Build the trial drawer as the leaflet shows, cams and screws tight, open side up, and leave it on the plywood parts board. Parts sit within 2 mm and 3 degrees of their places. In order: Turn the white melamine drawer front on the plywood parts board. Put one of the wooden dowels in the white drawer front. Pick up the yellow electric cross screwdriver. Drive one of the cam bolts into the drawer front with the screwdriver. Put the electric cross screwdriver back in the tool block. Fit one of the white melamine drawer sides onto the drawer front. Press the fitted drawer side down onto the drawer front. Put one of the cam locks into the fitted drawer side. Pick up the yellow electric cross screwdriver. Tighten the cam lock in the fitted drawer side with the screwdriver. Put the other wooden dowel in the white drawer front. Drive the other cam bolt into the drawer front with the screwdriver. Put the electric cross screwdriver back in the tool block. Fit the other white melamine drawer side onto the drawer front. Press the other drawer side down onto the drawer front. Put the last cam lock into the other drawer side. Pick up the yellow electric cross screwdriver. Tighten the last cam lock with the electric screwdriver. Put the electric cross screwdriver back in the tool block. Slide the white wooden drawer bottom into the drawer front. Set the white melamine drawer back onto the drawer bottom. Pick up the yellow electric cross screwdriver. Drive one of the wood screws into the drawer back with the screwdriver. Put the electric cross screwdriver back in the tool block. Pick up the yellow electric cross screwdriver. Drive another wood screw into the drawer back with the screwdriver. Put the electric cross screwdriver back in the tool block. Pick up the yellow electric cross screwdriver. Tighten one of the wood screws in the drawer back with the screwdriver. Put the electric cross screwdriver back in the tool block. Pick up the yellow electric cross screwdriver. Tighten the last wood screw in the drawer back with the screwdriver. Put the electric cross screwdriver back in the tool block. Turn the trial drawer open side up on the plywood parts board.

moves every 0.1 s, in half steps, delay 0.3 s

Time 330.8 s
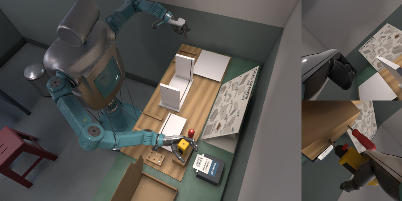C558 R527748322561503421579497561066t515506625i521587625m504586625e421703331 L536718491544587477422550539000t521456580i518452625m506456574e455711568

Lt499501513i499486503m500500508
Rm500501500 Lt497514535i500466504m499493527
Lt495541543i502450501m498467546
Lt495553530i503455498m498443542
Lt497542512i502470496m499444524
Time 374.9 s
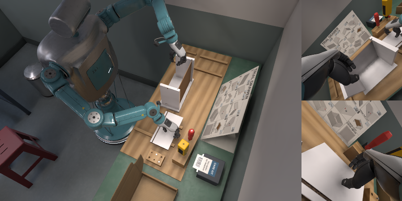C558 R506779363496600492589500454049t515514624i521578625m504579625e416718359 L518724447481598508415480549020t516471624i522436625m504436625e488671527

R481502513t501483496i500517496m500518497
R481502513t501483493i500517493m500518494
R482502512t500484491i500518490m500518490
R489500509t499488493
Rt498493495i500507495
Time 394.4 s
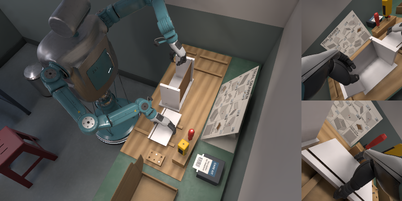C558 R497778371501600490590495457096t522485622i522611620m503610622e409718353 L518724447481598508415480549020t516471624i522436625m504436625e488671527

R499490502 L500494500499500504500t500503500i499496500m500496500
R493456503503500500500 L496468499495502524500t500508500i499491500m500492500
R488418506507498497500 L488442496492504546500
R489398505516496499500 L479428492489508556500i500495500
R493398500523496499500e483452473 L472428487487508560500
R498396496528496498500e481452474 L469428488487506560500
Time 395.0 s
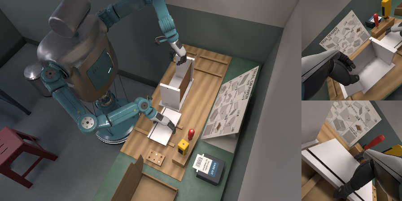C558 R496774371501600491590495457096t522485622i522611620m503610622e409717352 L518721447474596507417474550026t515474624i521433625m504432625e488671526

R500396497531494498500e482458477 L467426488488506558500
R500396497532494496500e484464481 L467426488488508558500
R501396496532494496500 L471432489488508558500
R501396496532494496500 L479448492490506552500
R500398497532494496500 L486470495493504541500
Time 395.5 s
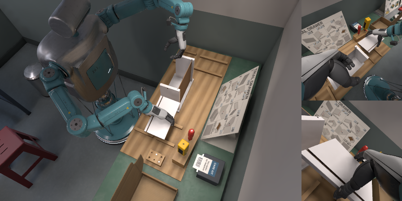C558 R495747372503599511592502461096t522485622i522612620m503610622e404705345 L509701444429570500443443559036t515479624i521428625m504428625e490671517

R501400498532494496500 L494486498497502525500
R500404500533494494500
R497426508538494495500
R495450514540494496500 L500500500500500500500
R494470518540492496500
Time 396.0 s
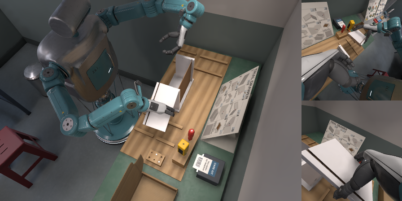C558 R495720372505591540594509467096t522485622i522612620m503610622e402698343 L503688442407536499472431567036t515479624i521428625m504428625e490674505

R495478521541492495500e492518497
R495482521541494495500
R495480521541494495500
R494482523541492495500
R495482524540492496500
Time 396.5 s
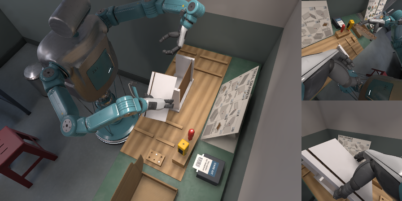C558 R494706377505571570596515478096t522485622i522612620m502610622e402699343 L503687442407536500473430566036t515479624i521428625m504428625e490674504

R495482524540492496500
R494482525541492495500
R492486531541494495500
R491490540541494495500
R486496554541492495500
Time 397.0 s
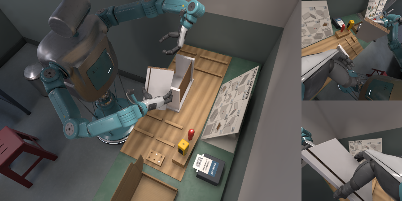C558 R492700384502541591598517491096t522485622i522612620m502610622e401708344 L503687442407536500473430566036t515479624i521428625m504428625e490674504

R483502564541492495500
R482504570540492496500
R480504572540492496500
R479502574541492495500e493564537
R481504575541492495500
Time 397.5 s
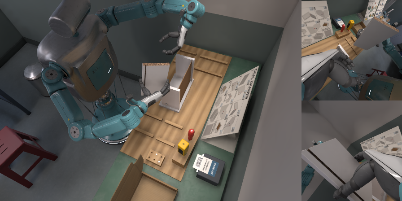C558 R489697396496504600599513503096t522485622i521612620m502610622e400722348 L503687442407536500473430566036t515479624i521428625m504428625e490674504

R481504575541492495500
R481504575541492495500
R480504576540492496500
R479506581540492496500
R477514587538492495500
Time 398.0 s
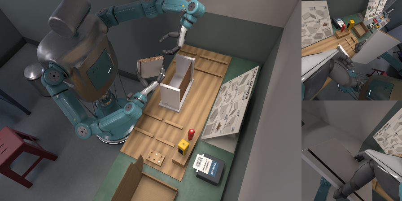C558 R483696416489468594599505514096t522485622i521612620m502610622e398740359 L503687442407536500473430566036t515479624i521428625m504428625e490674504

R477524591532494496500
R477528584524496497500
R481526568517496497500
R489516539508498499500
R495506514503498500500
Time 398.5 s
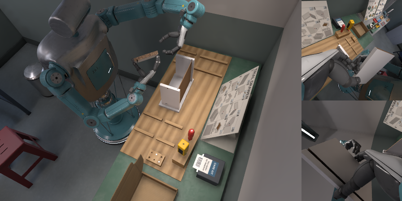C558 R478698437481438576598496520096t522485622i521612620m502610622e396757384 L503687442407536500473430566036t515479624i521428625m504428625e490674504

hold
hold
L473508496505502496500
L448516490509506494500
L439520493506506495500
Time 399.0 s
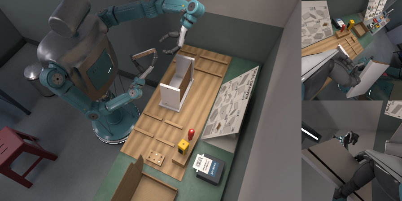C558 R475702446479432571597493522096t522485622i521612620m502610622e394761395 L503687442407536500473430566036t515479624i521428625m504428625e490674504

R500498500 L440522499
L442524503
L443524504e501506547
L450522501
L462516502
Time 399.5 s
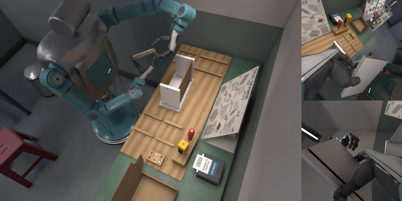C558 R475702446479433571597493522096t522485622i521612620m502610622e394761395 L491692441408539504473428564036t515479624i521428625m504428625e491675513

L479508502
hold
hold
hold
hold
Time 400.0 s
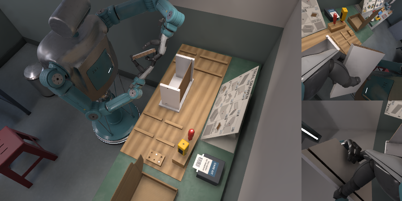C558 R475702446479433571597493522096t522485622i521612620m502610622e394761395 L480696441408539504473428564036t515479624i521428625m504428625e491677521

Lt500497500i500502500m500502500
Lt500495500i500504500m500504500
Li500504500
Lt500496500i500504500m500504500
Lt500497500i500504500m500504500
Lt500497500i500504500m500504500
Lt499497500i500504500m500504500
Lt499497500i500504500m500504500
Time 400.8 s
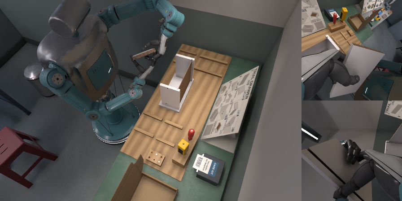C558 R475702446479433571597493522096t522485622i521612620m502610622e394761395 L480696441408539504473428564027t516474624i521432625m504432625e491677521

Lt500497500i500504500m500504500
Lt500497500i500504500m500504500
Lt500497500i500504500m500504500
Lt500496500i500505500m500504500
Lt500496500i500503500m500499500
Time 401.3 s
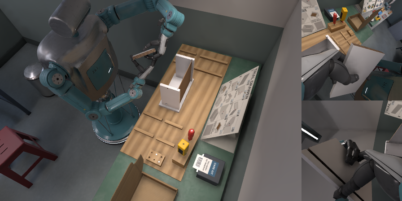C558 R475702446479433571597493522096t522485622i521612620m502610622e394761395 L480696441408539504473428564016t515470624i521439625m504438625e491677521

Lt502484495i500510496m500505498
Lt504467485i499521490m501511495
Lt506456474i498530483m501516492
Li497529484
Lt506456474i494530484m500517492
Lt506457474i497531483
